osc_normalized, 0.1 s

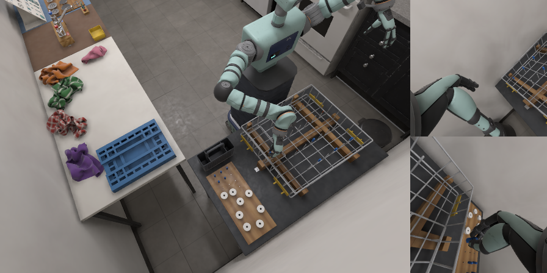R 528 -401 1056, -17 -30 -94, 87 -50 0, 3, tips 13 30 104, 20 45 105, 5 47 105. L 437 151 1366, 0 0 -100, -100 0 0, 81, tips 13 10 103, 18 -89 104, 3 -90 105. Base. Camera 773 -806 2101, -42 16 -89, 52 85 -10

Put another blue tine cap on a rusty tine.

[0.043, 0.138, 0.008, 0.000, 0.000, 0.000, 1.00, 0.000, 0.000, 0.000, 0.000, 0.000, 0.000, 0.000, 0.000, 0.000, 0.000, 0.000, 0.000, 0.000, 0.000, 0.000, -1.00, 0.000, 0.000, 0.000, 0.000, 0.000, 0.000, 0.000, 0.000, 0.000, 0.000, 0.000, 0.000]
